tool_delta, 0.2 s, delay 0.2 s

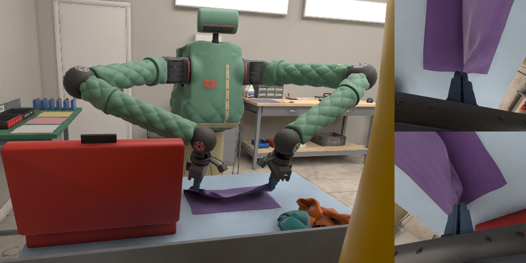R 15 440 1003, -7 94 33, -27 30 -92, 3. L 300 441 1046, -7 93 36, -20 -37 91, 2. Base. Camera 504, 1 22 97, 100 -4 0

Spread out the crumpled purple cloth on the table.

R514530516503499507498 L501466515495499500498
